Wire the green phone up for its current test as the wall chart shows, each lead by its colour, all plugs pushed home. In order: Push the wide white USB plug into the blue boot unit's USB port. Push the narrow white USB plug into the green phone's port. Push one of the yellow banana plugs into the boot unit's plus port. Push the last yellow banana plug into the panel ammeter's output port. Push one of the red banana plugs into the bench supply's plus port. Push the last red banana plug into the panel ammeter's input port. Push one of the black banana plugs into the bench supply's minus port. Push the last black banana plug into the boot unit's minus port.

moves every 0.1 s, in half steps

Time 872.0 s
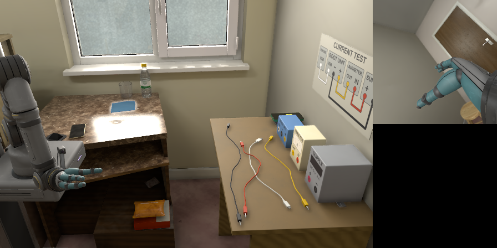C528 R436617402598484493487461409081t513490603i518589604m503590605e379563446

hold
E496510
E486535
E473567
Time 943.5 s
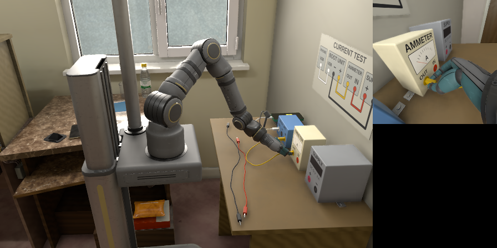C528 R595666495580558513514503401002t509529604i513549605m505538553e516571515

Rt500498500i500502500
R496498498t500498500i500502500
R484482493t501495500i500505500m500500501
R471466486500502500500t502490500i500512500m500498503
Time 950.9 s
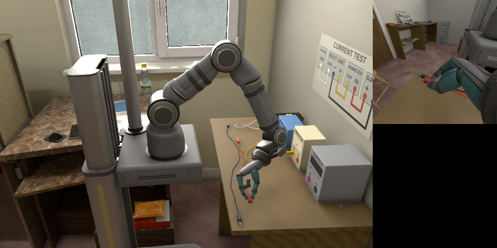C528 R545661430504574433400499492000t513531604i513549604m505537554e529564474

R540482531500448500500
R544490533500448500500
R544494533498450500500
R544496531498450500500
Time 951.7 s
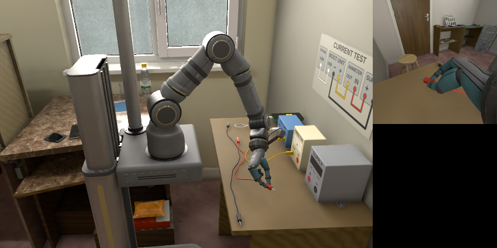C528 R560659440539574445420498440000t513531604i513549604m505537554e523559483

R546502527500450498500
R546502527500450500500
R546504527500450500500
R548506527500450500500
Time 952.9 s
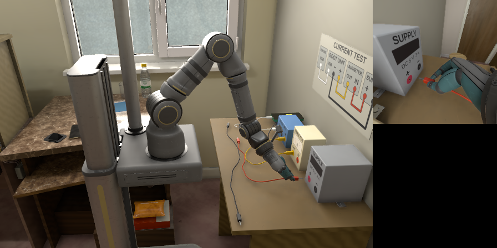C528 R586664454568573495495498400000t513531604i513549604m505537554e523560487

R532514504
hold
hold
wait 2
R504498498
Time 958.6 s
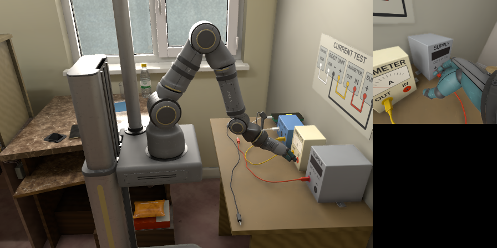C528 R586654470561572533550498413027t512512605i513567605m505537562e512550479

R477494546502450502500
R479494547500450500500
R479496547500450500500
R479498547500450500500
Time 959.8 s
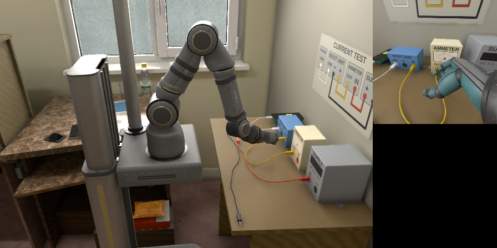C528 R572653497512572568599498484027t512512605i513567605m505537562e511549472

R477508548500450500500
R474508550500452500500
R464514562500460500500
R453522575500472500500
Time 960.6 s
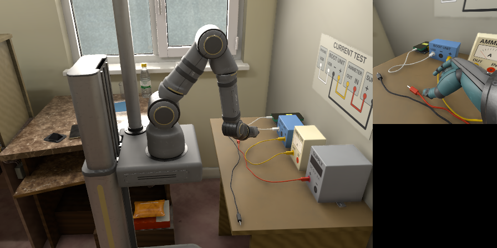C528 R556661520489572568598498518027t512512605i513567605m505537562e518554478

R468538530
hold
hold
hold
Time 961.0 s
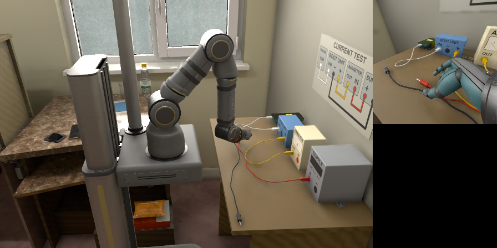C528 R552666524489572568598498518027t512512605i513567605m505537562e522557481

hold
R503508510506502502500t500503500i500497500
R505518520510502503500t500505500i500492500
R504528526514502503500t500505500i500495500
R505530520514502501500t500505500i500495500
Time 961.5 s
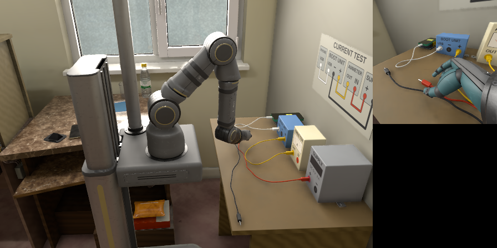C528 R552668527489569571599499517021t513516605i513561605m505537562e525561482

R501526512512502501500t500505500i500496500
R502520504510504501500t500504500i500496500
hold
Rt501510498i501491498m500500498
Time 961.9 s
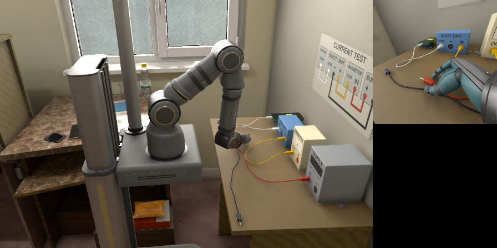C528 R553672529489565575599498515015t513520605i513558605m505537562e530566482

Rt500503499i500498499m500499500
Rt500509498i501493498m500500499
Rt499497501i499504501m500500501
R500500498t498496501
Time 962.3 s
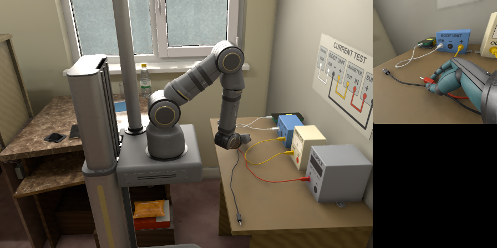C528 R553672529490564576599498515005t514526603i514552604m505537561e531567482

Rt498494501
Rt498494501
hold
R498500498
hold
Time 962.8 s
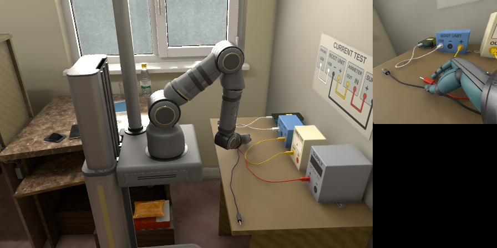C528 R553672528490564576599498515012t514522605i513556605m506537562e531567482

Rt497496500
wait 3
Rt498501500i500498500
Rt499504500i500496500
Rt499505500i500496500
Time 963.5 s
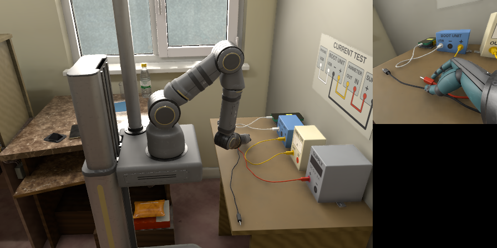C528 R553672528490564576599498515012t514521604i513555605m506537562e530567482

Rt499505500i500496500
Rt499505500i501496500
Rt499505500i501496500
Rt499505500i501495500
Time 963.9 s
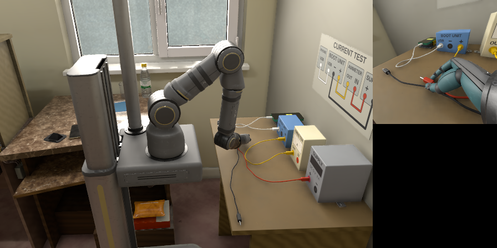C528 R552672528490564576599498515005t514526605i513550605m506537562e530567482

Rt498506500i500495500
Rt499507498i500495498
Rt500517494i502485494m500500498
Rt501526489i504476489m500500497
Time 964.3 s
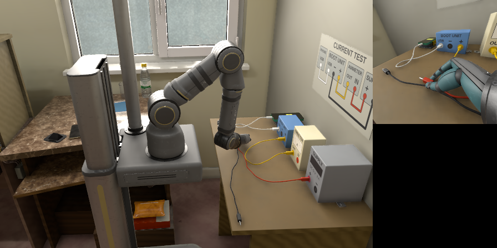C528 R552672528490564576599498515001t514529605i513548605m506537562e530567482

Rt501527488i505475488
Rm500500497
R502492498m500500497
R502482498
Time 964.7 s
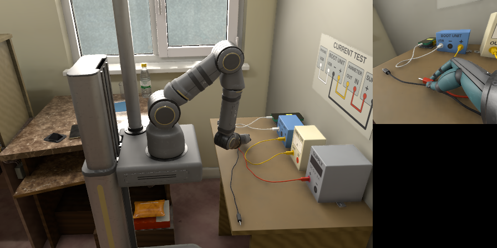C528 R552672528490564576599498515000t514530605i513548606m506537558e530566482

R500466498m500500497
R500456500
R500464500
R500478500m500500498
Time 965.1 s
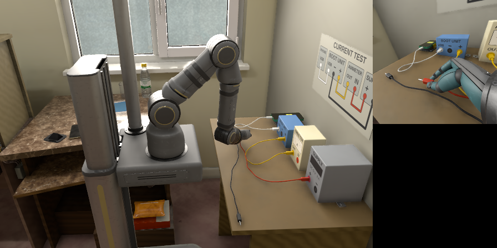C528 R553666528490565576599498515000t512530605i513548606m506537555e526561481

hold
hold
Rm500501498
hold
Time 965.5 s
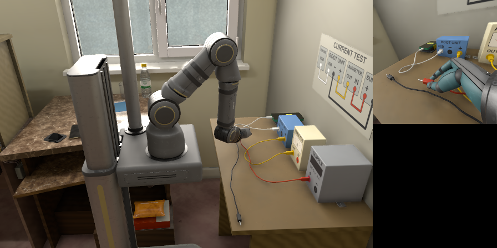C528 R552665528490564576599498515000t512530605i513548606m506537554e525560481

hold
R516482473
R532466446
R550462411
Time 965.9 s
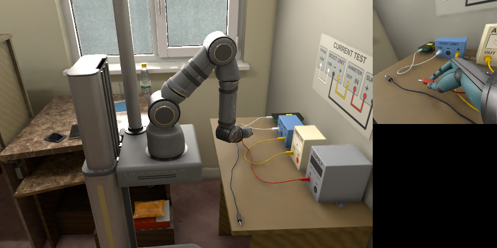C528 R554664527490564576599498515000t511530605i513548606m506538552e523558479

R562472394e487486457
R571486381
R572494383
R557500402500512500500
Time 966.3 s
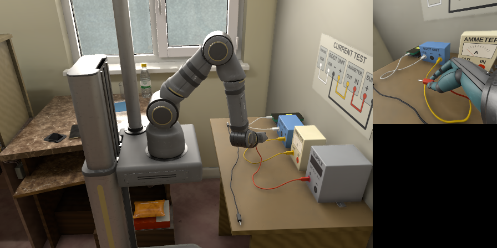C528 R565659507490564576599498515000t511530605i513548606m506538552e522557471

R539502431500526500500
R523504458500538500500t506526489
R516502471500546500500
R512502477500548500500
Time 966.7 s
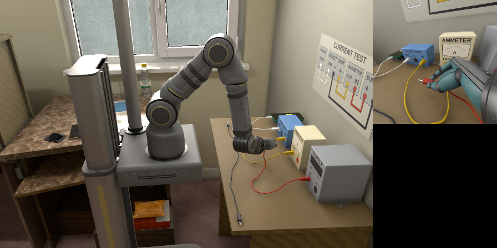C528 R571660498503564577600498497000t512530605i513548606m506538552e523558468

R509502481500550500500
R507502480500550500500
R509502481500550498500
R509502481500550498500
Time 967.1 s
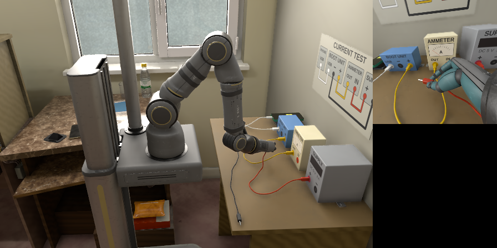C528 R573660494525564573595498469000t512530605i513548606m506538552e521556470

R511502483500550498500
R511504483500550500500
R511504483500550500500
R511504483500550500500
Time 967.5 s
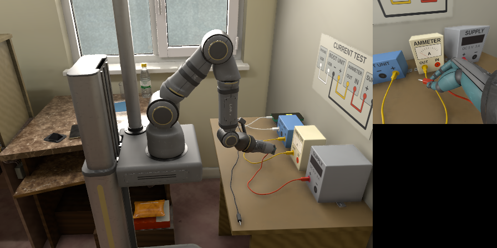C528 R576661491545564563583498444000t512530605i513548606m506538552e522556474

R511504483502550500500
R513504485502550500500
R513504485502550500500
R515504487500550498500
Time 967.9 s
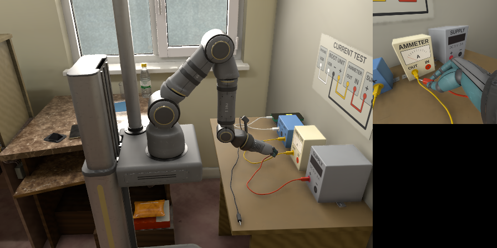C528 R578661488561563548563498423000t512530605i513548606m506538552e522557479

R515506485500550500500
R515506487500550500500
R517506487500550500500
R517506489500550498500
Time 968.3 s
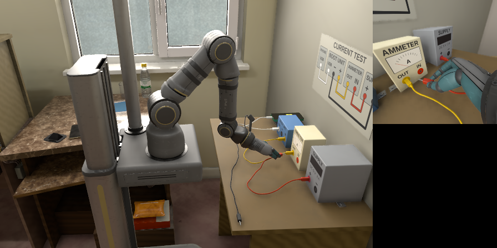C528 R581662485572563530539498408000t512530605i513548606m506538552e524559484

R519508489500550500500
R519508491500550500500
R519510491500548500500
R523512494500540500500
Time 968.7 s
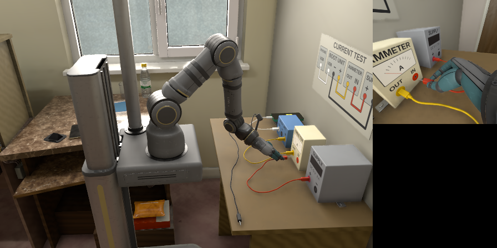C528 R585664483578562508512498401000t512530605i513548606m506538552e526563488

R526514494502528500500
R520512495502516500500
R512506497
hold
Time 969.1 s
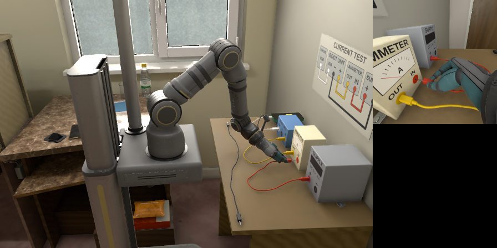C528 R588666482578562498499499400000t512530605i513548606m506538552e529567489

hold
hold
R504498498500498500500
R506498498500496502500
R510498499
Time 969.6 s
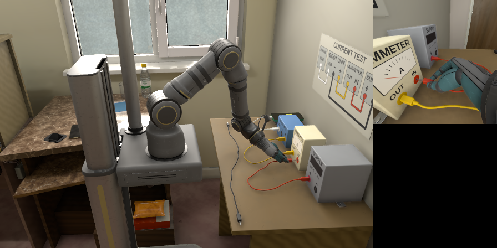C528 R589666482578562499500499400000t512530605i513548606m506538552e529567489

R512498499
R512498499500500500500
R512500499
R508500499
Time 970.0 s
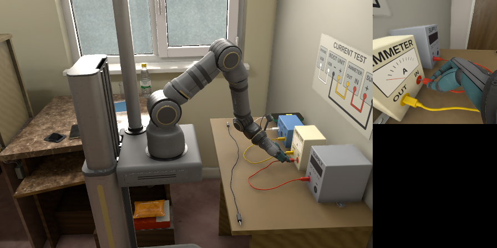C528 R591665482578563499500498400000t512530605i513548606m506538552e529567488

hold
hold
R506500498500500498500
R510500499500498496500
R514502499
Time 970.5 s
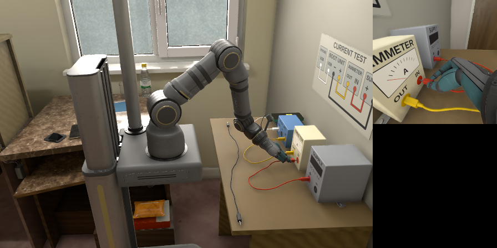C528 R591665482578562499500498400000t512530605i513548606m506538552e530567488

R516500499
R520500499
R520500499
R520500499
